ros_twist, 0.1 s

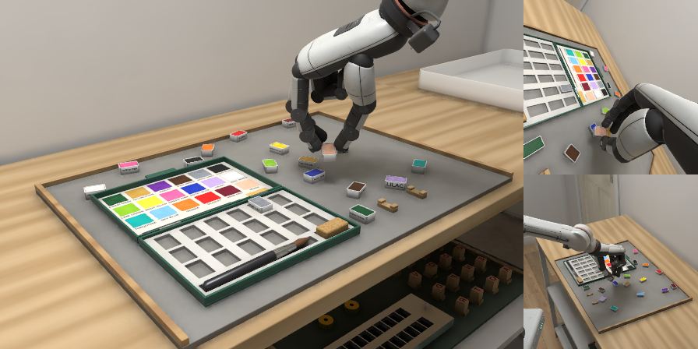R 511 229 78, 21 -7 -98, 54 84 6, 14, tips 21 48 176, 34 84 178, 9 83 177, -14 59 84, -31 58 76. Base. Camera -175 458 339, 90 -17 -41, -19 -98 -1

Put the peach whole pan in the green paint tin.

twist: {linear: {x: -0.171, y: 0.086, z: -0.010}, angular: {x: -0.02, y: -0.19, z: 0.99}}
gripper: {position: 0.000}
thumb: {thumb_x: 0.000, thumb_y: 0.000, thumb_z: 0.000}
index: {index_x: 0.000, index_y: 0.000, index_z: 0.000}
middle: {middle_x: 0.000, middle_y: 0.000, middle_z: 0.000}
ring: {ring_x: 0.000, ring_y: 0.000, ring_z: 0.000}
little: {little_x: 0.000, little_y: 0.000, little_z: 0.000}
cmd_vel: {linear: {x: 0.000, y: 0.000}, angular: {z: 0.00}}
